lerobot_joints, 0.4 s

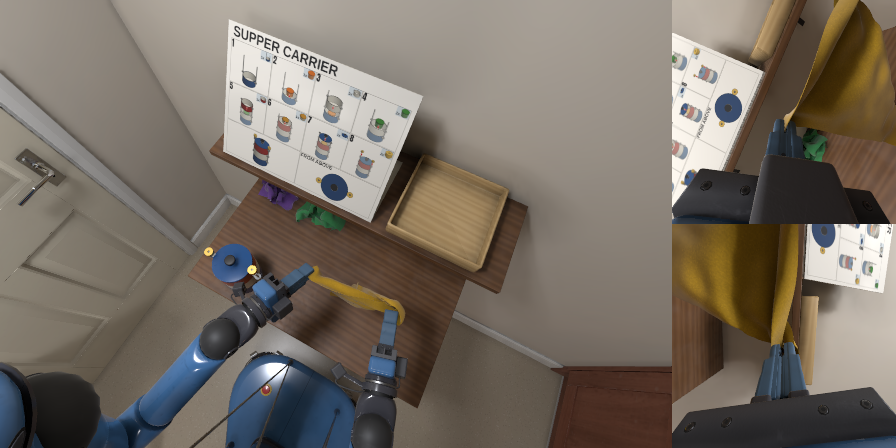R joints -15 -32 142 -4 -26 82, 440 -122 311, 97 24 -10, 5 21 98, 4. L joints -20 -27 144 0 -39 -71, 442 88 312, 92 -32 -22, -30 -24 -92, 2. Torso joints 727. Base. Camera 293 -51 1037, 36 17 -92, 47 -88 2
{"right_j1.pos": -15.5, "right_j2.pos": -32.2, "right_j3.pos": 141.7, "right_j4.pos": -3.6, "right_j5.pos": -25.5, "right_j6.pos": 82.2, "right_grip.pos": 4, "left_j1.pos": -19.6, "left_j2.pos": -27.5, "left_j3.pos": 144.2, "left_j4.pos": -0.4, "left_j5.pos": -39.4, "left_j6.pos": -70.5, "left_grip.pos": 2, "t1.pos": 726.5, "forward.pos": 0.0, "left.pos": 0.0, "turn_left.pos": 0.0}

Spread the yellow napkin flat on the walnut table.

{"right_j1.pos": -15.5, "right_j2.pos": -33.1, "right_j3.pos": 137.7, "right_j4.pos": -4.6, "right_j5.pos": -20.6, "right_j6.pos": 83.2, "right_grip.pos": 3, "left_j1.pos": -19.6, "left_j2.pos": -29.0, "left_j3.pos": 140.5, "left_j4.pos": -0.5, "left_j5.pos": -34.2, "left_j6.pos": -70.5, "left_grip.pos": 0, "t1.pos": 749.4, "forward.pos": 0.0, "left.pos": -0.1, "turn_left.pos": 0.0}
